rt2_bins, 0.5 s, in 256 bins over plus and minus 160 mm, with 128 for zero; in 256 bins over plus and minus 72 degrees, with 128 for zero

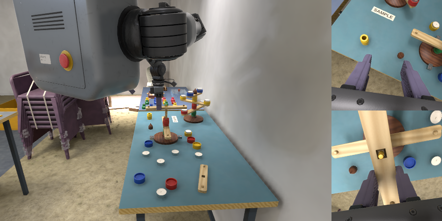R 496 71 1004, 1 -2 -100, -82 -58 1, 33. L 559 326 1053, 50 -40 -76, -63 -78 0, 54. Base. Camera -364 -499 1336, 81 49 -33, 52 -85 1

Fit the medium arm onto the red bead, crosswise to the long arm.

0 128 128 88 128 128 128 209 128 128 128 128 128 128 109 128 128 128
